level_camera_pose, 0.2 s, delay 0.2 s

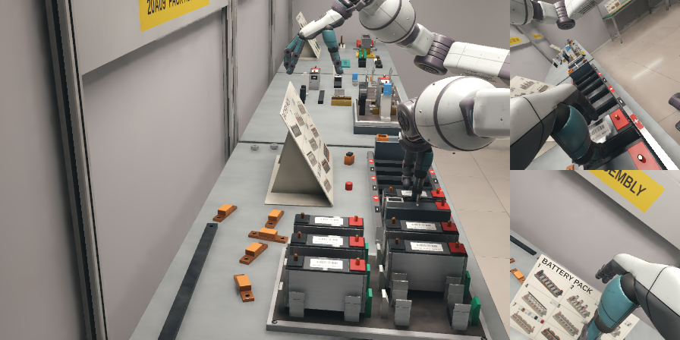R 172 326 1707, 0 100 0, -100 0 8, 119, tips 21 -14 152, 30 130 154, 6 130 155. L 398 562 1367, -1 100 2, -15 2 -99, 50, tips 22 -21 153, 29 -92 155, 5 -92 155. Base. Camera 660, 0 35 94, 100 0 0
R543582677500600500400500508119t500500500i500500500m500500500 L600641592499600502485502401050t500500500i500500500m500500500 B500500500

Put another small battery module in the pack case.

R543581677 L597626579499600502485501401065t500505500i500491500m500491500
